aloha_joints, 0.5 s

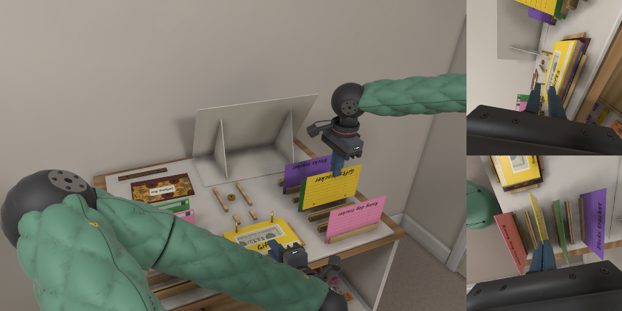R joints 120 44 -119 103 108 -78 -38, 789 -229 170, 3 0 -100, 100 0 3, 0. L joints 106 22 -127 133 10 -99 36, 679 13 73, 98 0 -22, -22 0 -98, 16. Torso joints 529. Base. Camera 151 320 702, 80 -31 -52, -37 -93 -1
[1.851, 0.391, -2.223, 2.326, 0.169, -1.727, 0.634, 0.14, 2.092, 0.760, -2.069, 1.791, 1.879, -1.356, -0.664, 0.00, 0.529, 0.000, 0.000, 0.000]

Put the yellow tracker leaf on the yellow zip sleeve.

[2.031, 0.591, -2.106, 2.372, 0.590, -1.428, 0.435, 0.14, 2.195, 0.707, -2.021, 1.902, 1.770, -1.287, -0.468, 0.00, 0.531, 0.000, 0.000, -0.001]
